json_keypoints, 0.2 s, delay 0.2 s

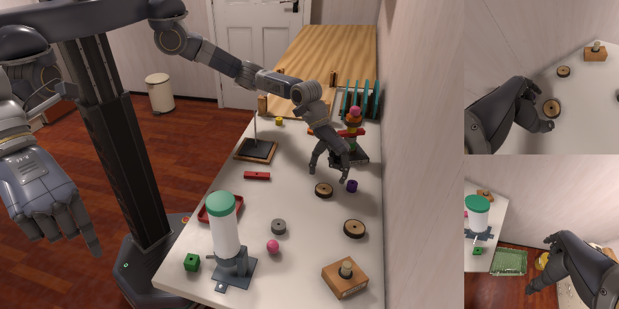R 542 -328 274, 0 0 -100, 100 0 0, 72, tips 15 -12 123, 15 105 124, 6 43 74, -10 40 66, -21 39 59. L 648 252 54, 7 -37 -93, -98 -18 0, 45, tips 15 -5 125, 15 -88 125, 6 -44 74, -10 -40 66, -21 -39 60. Base. Camera 936 -361 609, -60 55 -59, 71 69 -8
{"right": {"points": [542.6, -328.2, 394.0, 496.5, -328.2, 274.0, 588.2, -328.2, 273.9], "thumb": [15.1, -12.3, 123.0], "index": [15.5, 105.5, 123.8], "middle": [5.9, 43.5, 74.0], "ring": [-10.1, 40.2, 66.3], "little": [-21.0, 39.3, 59.5]}, "left": {"points": [639.9, 296.1, 164.9, 615.9, 246.1, 53.6, 680.2, 257.6, 53.8], "thumb": [15.3, -5.4, 124.5], "index": [14.7, -87.9, 125.0], "middle": [6.0, -43.6, 74.4], "ring": [-9.7, -40.2, 65.9], "little": [-21.4, -38.8, 59.7]}, "base": [0.0, 0.0, 0.000]}

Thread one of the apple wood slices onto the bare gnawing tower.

{"right": {"points": [542.9, -328.2, 393.7, 497.0, -328.2, 273.7, 588.6, -328.2, 273.6], "thumb": [14.9, -12.0, 123.1], "index": [15.7, 105.6, 124.2], "middle": [5.9, 43.4, 73.9], "ring": [-10.1, 40.5, 66.2], "little": [-20.7, 39.3, 59.5]}, "left": {"points": [641.9, 284.7, 136.0, 623.0, 235.6, 24.7, 676.9, 245.2, 24.7], "thumb": [15.2, -12.0, 124.5], "index": [15.4, -78.9, 125.7], "middle": [6.1, -43.6, 74.5], "ring": [-9.7, -40.3, 65.8], "little": [-21.2, -38.8, 59.8]}, "base": [-0.1, -0.1, 0.000]}
